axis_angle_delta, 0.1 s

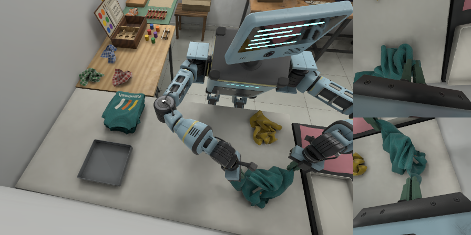R 588 17 970, 8 55 -83, 100 -4 7, 3. L 510 248 936, 17 -12 -98, 42 91 -4, 6. Base. Camera 800 -201 1741, -50 -12 -86, -18 98 -3

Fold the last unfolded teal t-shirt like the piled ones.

right position: -1.5 -2.9 1.9; rotation: -0.53 -0.82 -0.21 4.7; gripper: 0.4
left position: -0.3 -1.7 2.2; rotation: 0.06 -0.42 -0.91 8.3; gripper: 0.0
base: 0.0 0.0 0.0
